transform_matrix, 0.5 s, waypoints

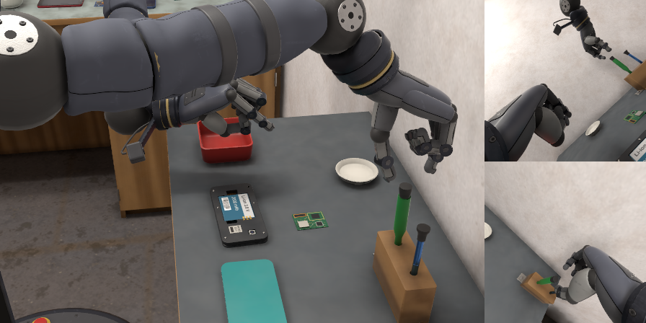R 664 -230 1063, 8 -13 -99, 95 31 4, 22, tips 15 21 124, 15 73 126, 7 43 75, -10 40 66, -22 39 59. L 485 -14 987, 87 8 -49, -50 13 -86, 0, tips 21 -44 80, 18 -48 125, 6 -43 74, -10 -40 67, -22 -39 60. Base. Camera 509 -868 1489, -6 83 -56, 100 7 -1
right matrix: -0.298 0.951 0.082 0.664 0.942 0.307 -0.134 -0.230 -0.153 0.038 -0.988 1.063; gripper: 0.022; thumb: 0.015 0.021 0.124; index: 0.015 0.073 0.126; middle: 0.007 0.043 0.075; ring: -0.010 0.040 0.066; little: -0.022 0.039 0.059
left matrix: 0.006 -0.499 0.867 0.485 -0.989 0.127 0.080 -0.014 -0.150 -0.857 -0.492 0.987; gripper: 0.000; thumb: 0.021 -0.044 0.080; index: 0.018 -0.048 0.125; middle: 0.006 -0.043 0.074; ring: -0.010 -0.040 0.067; little: -0.022 -0.039 0.060
base: 0.000 0.000 0.000

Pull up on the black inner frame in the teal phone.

right matrix: -0.300 0.951 0.072 0.577 0.944 0.307 -0.118 -0.211 -0.135 0.033 -0.990 1.064; gripper: 0.055; thumb: 0.015 -0.003 0.125; index: 0.015 0.096 0.126; middle: 0.006 0.044 0.075; little: -0.021 0.039 0.059
left matrix: 0.014 -0.700 0.714 0.481 -0.999 0.019 0.039 -0.034 -0.040 -0.714 -0.699 0.981; index: 0.017 -0.048 0.124; middle: 0.006 -0.043 0.075
